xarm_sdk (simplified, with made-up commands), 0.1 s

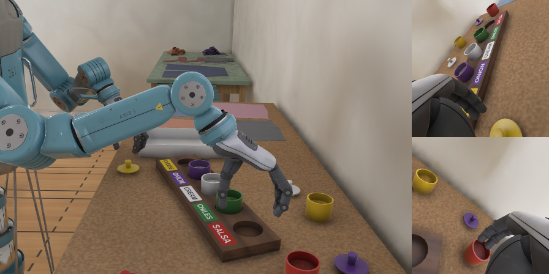R 601 -482 127, 0 0 -100, 94 -33 0, 80, tips 15 -1 124, 21 94 125, 4 94 125. L 394 -20 75, 0 -1 -100, -83 55 0, 46, tips 15 -16 124, 21 -77 125, 4 -77 125. Base. Camera 389 -1071 458, 20 93 -32, 98 -20 3
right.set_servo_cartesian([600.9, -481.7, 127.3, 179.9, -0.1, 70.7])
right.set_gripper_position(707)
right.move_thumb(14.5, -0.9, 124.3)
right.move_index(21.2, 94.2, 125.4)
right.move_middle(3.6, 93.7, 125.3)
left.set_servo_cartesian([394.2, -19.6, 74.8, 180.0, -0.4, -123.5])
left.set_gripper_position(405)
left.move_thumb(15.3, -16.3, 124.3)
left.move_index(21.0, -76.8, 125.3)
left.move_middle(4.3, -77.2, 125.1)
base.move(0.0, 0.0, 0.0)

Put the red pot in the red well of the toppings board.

right.set_servo_cartesian([601.0, -481.6, 127.3, 180.0, -0.1, 70.8])
right.set_gripper_position(710)
right.move_thumb(14.6, -0.8, 124.4)
right.move_index(21.1, 94.4, 125.4)
right.move_middle(3.7, 93.9, 125.3)
left.set_servo_cartesian([394.2, -19.6, 63.4, 180.0, -0.4, -123.5])
left.set_gripper_position(353)
left.move_thumb(15.2, -19.3, 124.3)
left.move_index(21.0, -74.3, 125.2)
left.move_middle(4.2, -74.7, 125.0)
base.move(-0.1, 0.1, 0.0)
